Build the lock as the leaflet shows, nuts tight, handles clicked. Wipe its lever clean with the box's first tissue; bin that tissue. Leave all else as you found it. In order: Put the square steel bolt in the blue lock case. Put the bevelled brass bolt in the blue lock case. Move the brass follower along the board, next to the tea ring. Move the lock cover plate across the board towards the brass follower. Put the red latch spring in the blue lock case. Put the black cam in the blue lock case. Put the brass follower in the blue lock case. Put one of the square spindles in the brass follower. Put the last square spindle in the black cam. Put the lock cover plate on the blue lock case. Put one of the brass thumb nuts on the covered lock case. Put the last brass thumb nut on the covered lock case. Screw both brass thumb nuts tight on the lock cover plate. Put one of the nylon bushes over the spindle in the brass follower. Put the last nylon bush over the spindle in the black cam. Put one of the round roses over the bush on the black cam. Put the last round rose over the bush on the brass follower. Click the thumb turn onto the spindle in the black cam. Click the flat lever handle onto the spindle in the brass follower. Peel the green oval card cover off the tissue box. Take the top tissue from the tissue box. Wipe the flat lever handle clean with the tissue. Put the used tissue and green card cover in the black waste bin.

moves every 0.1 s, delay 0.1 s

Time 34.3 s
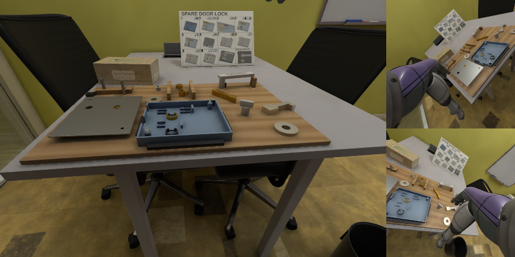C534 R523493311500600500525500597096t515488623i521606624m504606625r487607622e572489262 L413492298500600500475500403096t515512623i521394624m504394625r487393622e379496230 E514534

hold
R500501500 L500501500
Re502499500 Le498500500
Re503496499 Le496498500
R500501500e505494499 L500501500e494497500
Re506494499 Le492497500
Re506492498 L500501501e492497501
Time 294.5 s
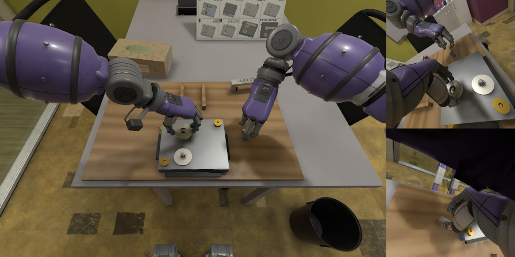C558 R541605316500600500453500412028t515525624i523568625m506568625r490540566e591554281 L491607315500600500403500474046t515485624i524424625m507424625r490458557e406522289 E500558

L500507500
L500506500
L500504500
L500502500
hold
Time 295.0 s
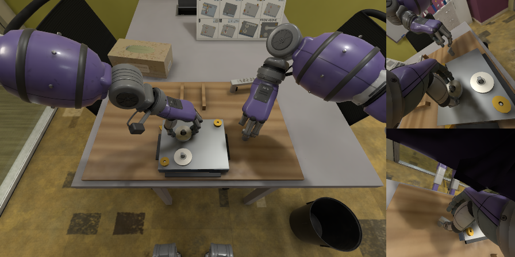C558 R541605316500600500453500412028t515525624i523568625m506568625r490540566e591554281 L491611315500600500403500474046t515485624i524424625m507424625r490458557e407524290 E500558

hold
L500503500
L500505500t501493499i499504499m500504499r500499500
L500504500t500498500i500501500m500501500r500499500
Lt500501500i500499500m500499500r500501500
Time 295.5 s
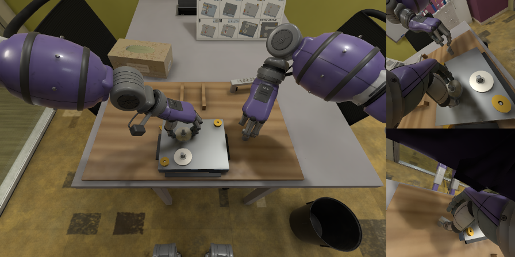C558 R541605316500600500453500412028t515525624i523568625m506568625r490540566e591554281 L491612315500600500403500474046t515485624i524424625m507425625r490457557e407525290 E500558

Lt500501500i500498500m500498500r500501500
Lt500502500i500498500m500498500
Lt500502500i500497500m500497500
Lt500506500i500494500m500493500r500500501
Lt500506500m500492500r500501505
Lt500505500m500493500r500501505
Lt499500500r500501506
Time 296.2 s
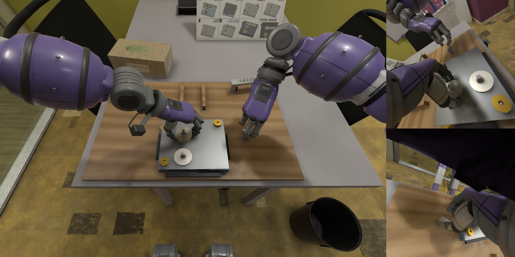C558 R541605316500600500453500412028t515525624i523568625m506568625r490540566e591554281 L491612315500600500403500474059t515491624i524417625m507417625r490459559e407526290 E500558

L500499500t500498500r500501505
L500493500
L499486500t500494500i499502500m500503500r500500501
L491476500t500492500i499504500m500505500r500500497
L481470500t500501500i500499500m500502500r500500501
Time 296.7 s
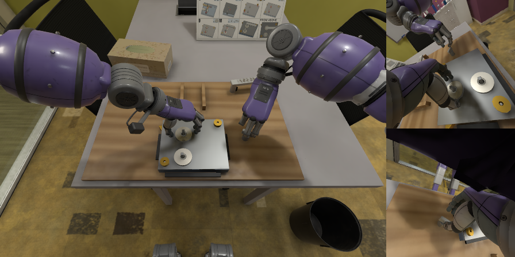C558 R541605316500600500453500412028t515525624i523568625m506568625r490540566e591554281 L490609315500600500403500474060t515490624i524417625m507414625r490460566e406524289 E500558

L465475500e472485476
L452485499t500504500
L445489499
L445489500
L449490500e474505463
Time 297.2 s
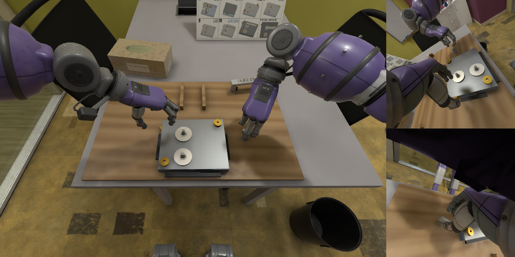C558 R541605316500600500453500412028t515525624i523568625m506568625r490540566e591554281 L470598315501600500403501474059t515490625i524416625m507416625r490460566e389519274 E500558

L455491500e480501468
L466494501
L481497500
L490498501
hold
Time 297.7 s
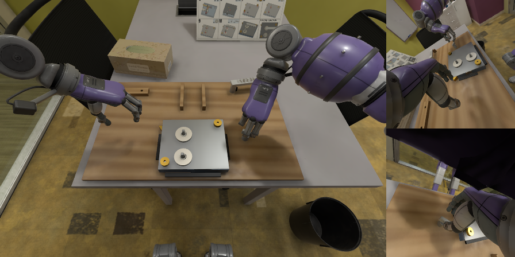C558 R541605316500600500453500412028t515525624i523568625m506568625r490540566e591554281 L449594315501600500403501474059t515490625i524416625m507416625r490460566e379522258 E500558

L500500500
hold
hold
R499503500500502500500
R498508501500504500500
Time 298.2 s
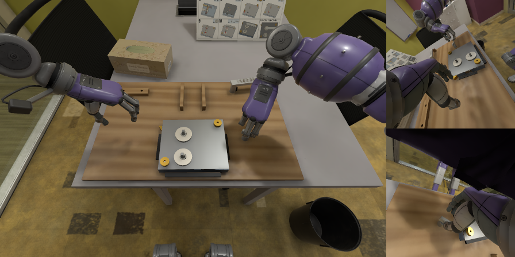C558 R541605316500600500453500412028t515525624i523568625m506568625r490540566e591554281 L448594315500600500403500474059t515490625i524416625m507416625r490460566e379522258 E500558

R499513501
R499515500500502500500t500502500i500497500m500498500
R499513500t500504500i500495500m500496500
R500510500i500495500
R500505500t500503500i500495500m500496500
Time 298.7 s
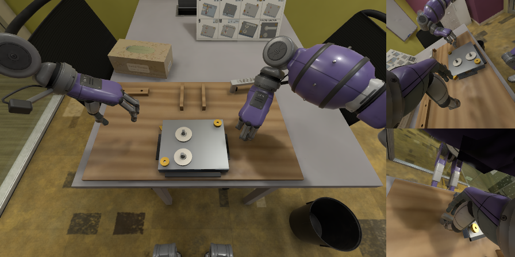C558 R540612316500600500449500414022t515528624i524564625m506565625r490540566e590557281 L448594315500600500403500474059t515490625i524416625m507416625r490460566e379522258 E500558

Rt500503500i500495500m500496500
Rt500503500i500495500m500496500
Rt500503500i500495500m500496500
Rt500503501i500495500m500496501
Rt500503501i500494500m500496501
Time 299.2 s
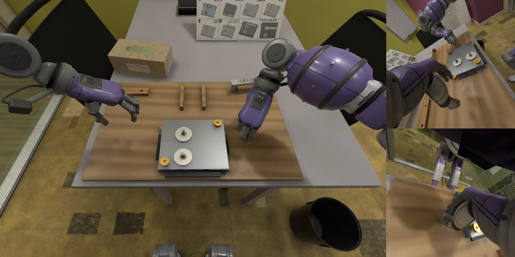C558 R540613316500600500449500414011t516532624i524557626m506559625r490540566e590557281 L448594315500600500403500474059t515490625i524416625m507416625r490460566e379522258 E500558

Rt499504500i500494500m500495500
Rt500501499i500499499
Rt501511497i499496498m500496498r500500499
Rt502520493i498493496m499493496r500500497
R500499500t503526490i497489495m499491494
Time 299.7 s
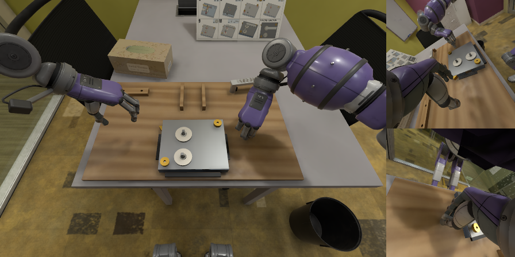C558 R540613316500600500449500414006t515534625i524554626m506556626r490540566e590557281 L448594315500600500403500474059t515490625i524416625m507416625r490460566e379522258 E500558

R500494500i497488495m499490495r500500497
R500487500t502523491i497487495r500500497
R499476500r500500497e505488502
R496466499500503500500r500500497
R485467494500511500500
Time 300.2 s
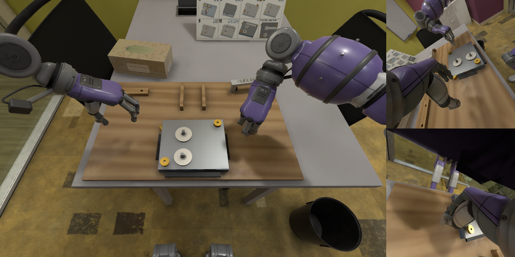C558 R540605316500600500449500414005t515535624i524554626m506556625r490540561e591555281 L448594315500600500403500474059t515490625i524416625m507416625r490460566e379522258 E500558

R472474489500519500500r500501497
R460485484499526500500
R454495482499531500500
R451499481500534500500t503523491r500501499e504506493
R450499480501535501500
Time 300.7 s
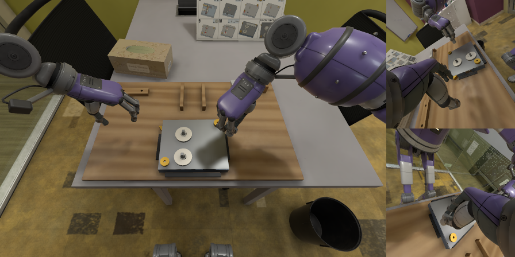C558 R521595309502600500416501445005t515535624i524554626m506556625r490541557e594554279 L448594315500600500403500474059t515490625i524416625m507416625r490460566e379522258 E500558

R451499480500534501500
R451500481500533501500r500501499
R454500483500531501500
R460501485501526501500
R474505490501517501500
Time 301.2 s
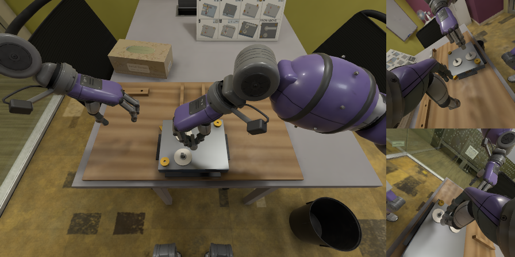C558 R495595298501600500400501504005t515535624i524554626m506556625r490543556e590559280 L448594315500600500403500474059t515490625i524416625m507416625r490460566e379522258 E500558

R489508495500508501500
R497507498500503501500
hold
hold
hold
hold
